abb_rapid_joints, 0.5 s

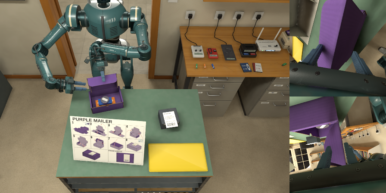R joints 54 45 -61 81 130 -76 94, 461 -117 1029, -25 87 -42, -96 -28 -1, 34. L joints 89 13 -92 115 61 -103 25, 414 10 1070, 49 14 -86, -83 -22 -51, 79. Torso joints 486. Base. Camera 1428 280 2269, -59 1 -81, -2 100 2
T_ROB_R: MoveAbsJ [54.2,44.7,-60.9,81.4,130.1,-75.9,94.1], vmax, fine, tool0;
T_ROB_R: g_MoveTo 33.7;
T_ROB_L: MoveAbsJ [89.1,12.6,-91.6,115.1,60.8,-103.2,24.8], vmax, fine, tool0;
T_ROB_L: g_MoveTo 78.8;
Set_torso [486.3];
Set_base [0.0,0.0,0.0];

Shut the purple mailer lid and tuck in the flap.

T_ROB_R: MoveAbsJ [39.7,53.3,-56.8,91.7,135.0,-62.3,89.0], vmax, fine, tool0;
T_ROB_R: g_MoveTo 0.0;
T_ROB_L: MoveAbsJ [88.8,12.8,-91.4,115.1,61.1,-102.7,24.5], vmax, fine, tool0;
T_ROB_L: g_MoveTo 78.4;
Set_base [-0.1,0.2,0.0];
